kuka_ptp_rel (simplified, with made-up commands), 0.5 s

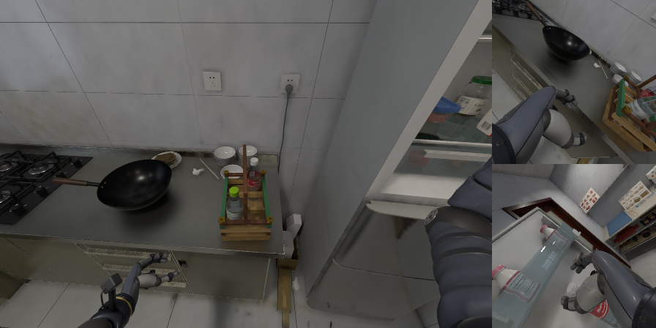R joints 53 48 33 102 -95 -88 103, 113 -696 694, -39 -92 0, -92 39 0, 56, tips 15 11 124, 23 82 126, 6 83 125, -10 40 66, -22 40 59. L joints -23 21 -7 128 19 -43 78, 426 151 134, 38 -77 -51, -82 -54 21, 57, tips 15 -11 125, 24 -82 126, 6 -83 126, -10 -40 66, -22 -39 59. Torso joints 797. Base. Head -13 39. Camera 133 -20 721, 76 -17 -62, -22 -98 0

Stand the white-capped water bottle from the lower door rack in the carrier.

R: PTP_REL {A1 -8.17, A2 -5.01, A3 6.96, A4 3.72, A5 -0.62, A6 0.91, A7 4.07}
R: GRIP(56.4)
L: PTP_REL {A1 -0.07, A2 -0.13, A3 -0.05, A4 0.11, A5 -0.20, A6 -0.05, A7 -0.01}
L: GRIP(56.8)
